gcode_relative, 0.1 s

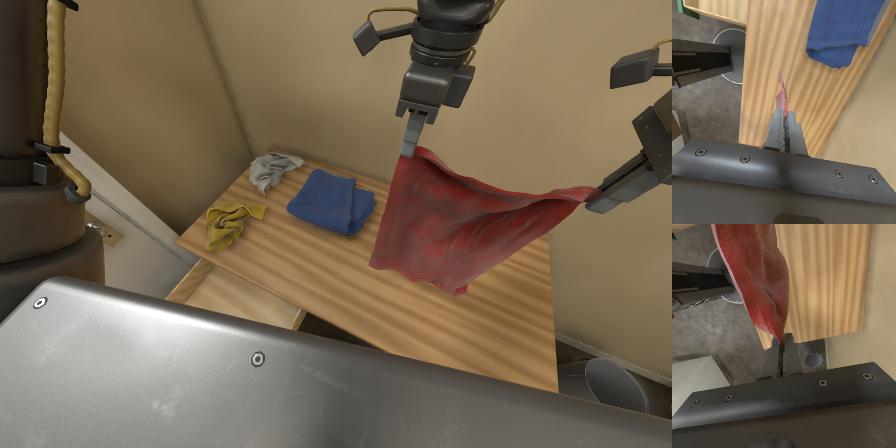R 379 -288 1307, 0 0 -100, 97 -23 0, 5. L 439 -36 1308, 0 0 -100, 97 -23 0, 4. Base. Head 12 56. Camera 120 14 1534, 55 12 -83, 21 -98 0

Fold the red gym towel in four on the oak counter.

T1 G91 G1 X-4.3 Y-0.5 Z-8.7 A0.0 B0.0 C0.0 S3.9
T2 G91 G1 X-4.4 Y1.1 Z-9.1 A0.0 B0.0 C0.0 S0.0
